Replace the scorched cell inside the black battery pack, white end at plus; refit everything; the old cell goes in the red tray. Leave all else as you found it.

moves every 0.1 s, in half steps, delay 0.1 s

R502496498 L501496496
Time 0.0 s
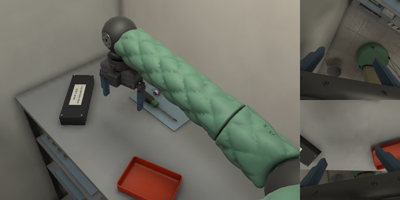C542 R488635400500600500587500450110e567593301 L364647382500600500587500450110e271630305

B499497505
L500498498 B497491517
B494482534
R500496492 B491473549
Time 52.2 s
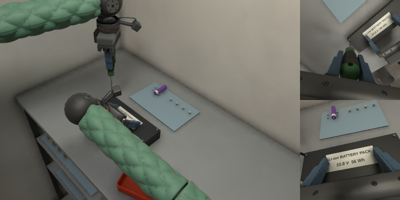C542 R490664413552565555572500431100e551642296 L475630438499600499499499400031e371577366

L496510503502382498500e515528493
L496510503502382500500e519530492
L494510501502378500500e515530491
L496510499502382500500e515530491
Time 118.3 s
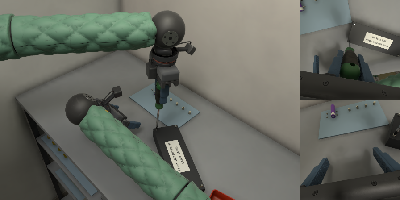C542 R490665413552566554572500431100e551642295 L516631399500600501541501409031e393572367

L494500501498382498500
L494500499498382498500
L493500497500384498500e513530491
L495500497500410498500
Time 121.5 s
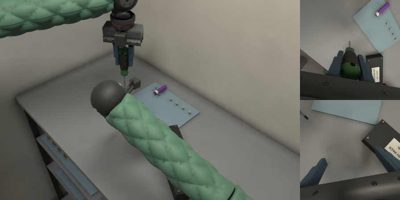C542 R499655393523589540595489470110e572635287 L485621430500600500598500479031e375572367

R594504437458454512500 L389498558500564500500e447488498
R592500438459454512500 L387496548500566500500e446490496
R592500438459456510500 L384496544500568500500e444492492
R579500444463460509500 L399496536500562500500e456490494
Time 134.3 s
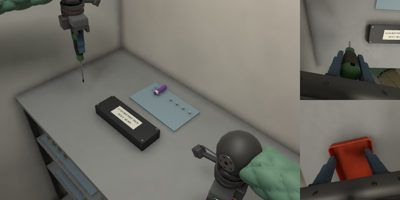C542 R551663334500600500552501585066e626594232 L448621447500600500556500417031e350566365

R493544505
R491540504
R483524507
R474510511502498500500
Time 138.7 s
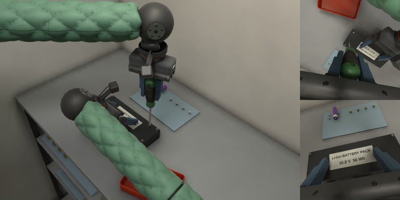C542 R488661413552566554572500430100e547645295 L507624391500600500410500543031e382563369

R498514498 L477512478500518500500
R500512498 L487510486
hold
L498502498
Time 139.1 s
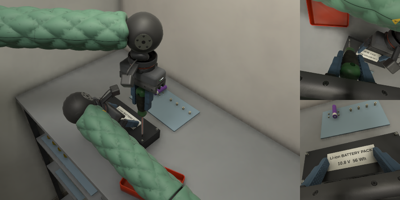C542 R488664413552566554572500431100e547645294 L502627386500600500418500558031e377565369

hold
hold
hold
R499512496
hold
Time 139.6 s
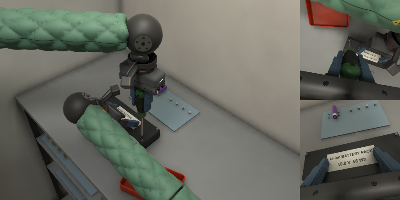C542 R489664414552565555572500431100e547645294 L502628386500600500418500557031e377565369

L500496500
hold
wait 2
L502500498
L502506500
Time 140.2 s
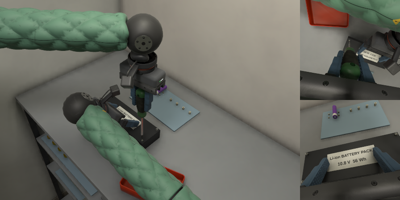C542 R489664414552565555572500431100e547645294 L502628386500600500418500557031e377565369

L502510498
L500510498
L500510498
L500512498500494500500
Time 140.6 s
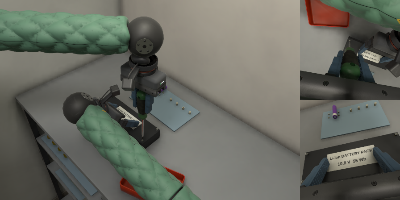C542 R489664414552565555572500431100e547645294 L503630386500600500418500557031e378566369

L499506496500456500500e510514498
Re499498506 L501502496502414498500
L504500497500390498500
L504500499500386498500
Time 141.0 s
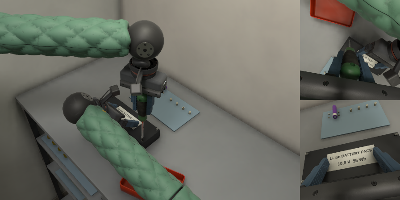C542 R489664413552565555572500431100e547645294 L503631386500600500405500530031e378568368

L504500499500384500500e509526494
L502500500500386498500
L502500502500382498500
L502500502500384498500
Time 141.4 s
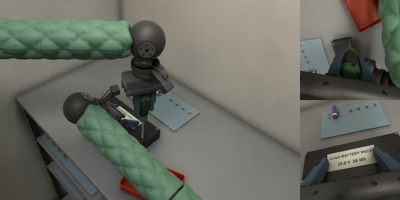C542 R489664414552565555572500431100e548645295 L504631386500600500412500452031e379573367

L502500502500382500500e511530492
L501500504500380500500
L499500504500378498500
L496500503502380498500e506536491
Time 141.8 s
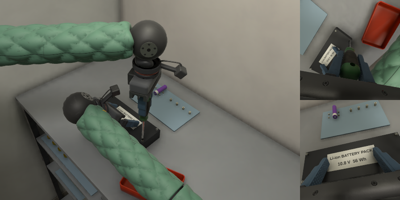C542 R489664414552565555572500431100e548645295 L505631387500600500477500403031e381578366

L496500503502380500500
L496500503500378500500
L494500503500376498500e510536488
L494500503500378498500
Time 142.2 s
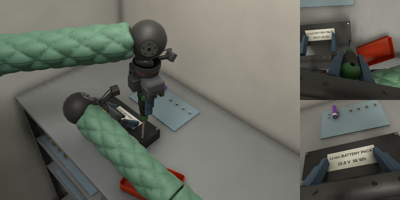C542 R489664413552565555572500431100e548645295 L505631387500600501557501418031e381585364

L494500501500380500500
L494500499500378500500
L494500499500378498500
L493500497500382498500e508544480
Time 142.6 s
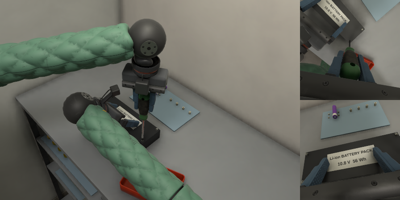C542 R489664413552565555572500431100e548645295 L504631388499600501600501491031e382593361

L493500497500380498500
L493500495500380498500
L495500497500408498500e513540481
L497500496500456498500
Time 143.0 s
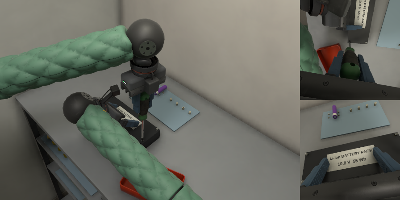C542 R489664414552565555572500431100e548644295 L503631388499600501572500569031e384602357

hold
hold
L500498498
L500492498e501488506
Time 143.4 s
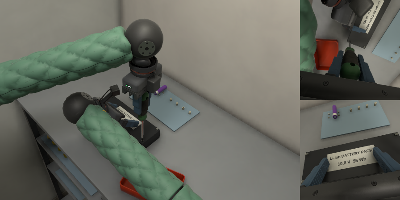C542 R489664414552565555572500431100e548645295 L502631388500600500557500582031e384605356

L500484500498508500500e497466517
L500484500498540500500e493446526
L500490500500574500500e492448524
L500496500500596498500e493458518
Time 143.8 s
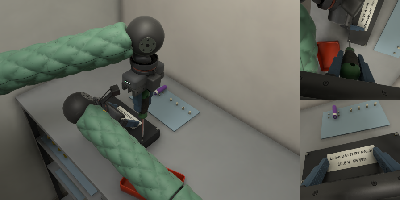C542 R489664414552565555572500431100e548645295 L503630388499600500571501570031e383598359

L500496500500608498500
L502496502500616500500
L504498499500620500500
L504496497500622500500e507460515
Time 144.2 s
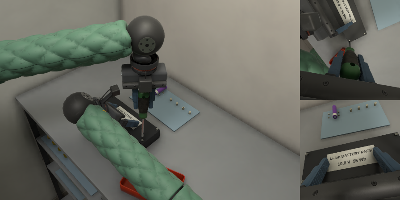C542 R489664414552565555572500431100e548645295 L503630388500600500600500500031e381590362

L503498495500618500500
L501496496500620500500
L501498494500620500500e504470509
L501496496500622500500
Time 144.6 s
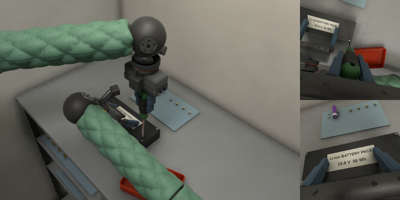C542 R489664413552565555572500431100e548645295 L504630388500600500566500425031e381583365

L499498494500620500500
L499498494500620500500e505474507
L497498493500622500500
L497496494500622500500
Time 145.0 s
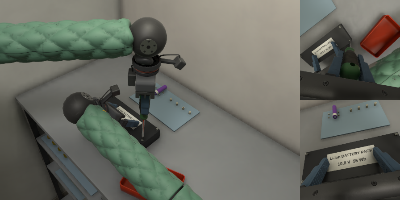C542 R489664414552565555572500431100e548645295 L505630387500600500487500401031e380577366

L495498495500620500500e503478506
L495498495500616500500
L493498497500616500500
L495498497500612500500e503482504
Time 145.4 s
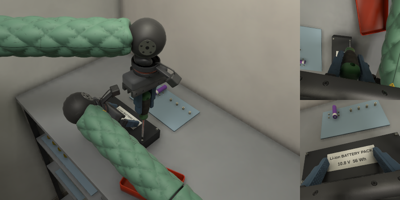C542 R489664413552565555572500431100e548645295 L504630386500600500418500443031e379571368

L493498497500616500500
L493496497500616500500
L494498499500612500500
L496504499500604500500e502488502
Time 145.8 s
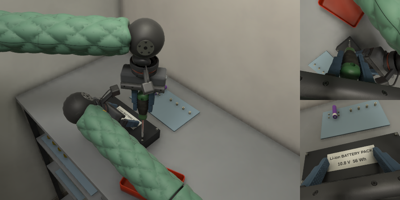C542 R489664414552565555572500431100e548645295 L503630386500600500402500521031e378567369

L496508499500574500500
L500504498500494498500
L502500498500422498500
L504500497500388500500e511526496
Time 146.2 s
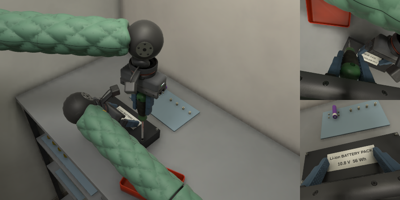C542 R489664413552565555572500431100e548644295 L503631386500600500410500545031e378565369

L504500499500382500500
L504500499502380500500
L504500499502382498500e507528495
L502500502502380498500
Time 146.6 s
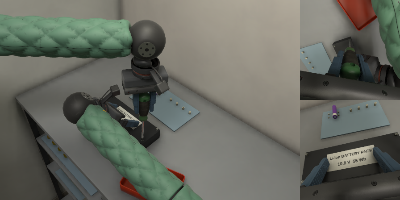C542 R489664413552565555572500431100e548645295 L504631386499600500406499465031e379570368

L502500502502380498500
L501500504502384498500e507530493
L501500504500382498500
L499500504500380498500
